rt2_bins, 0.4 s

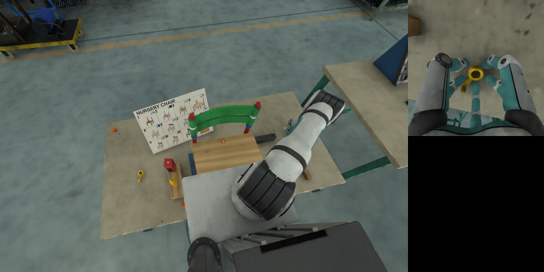R 439 -520 22, 0 0 -100, 86 -51 0, 47, tips 0 -33 146, 30 -10 145, 18 25 146, -18 25 146, -30 -10 146. Base. Head -12 62. Camera 5 170 1033, 46 -10 -88, -21 -98 0

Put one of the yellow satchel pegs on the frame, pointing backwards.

0 128 128 122 128 128 128 177 128 129 129 130 128 129 129 130 129 127 130 129 127 128 129 128 128 128 128 128
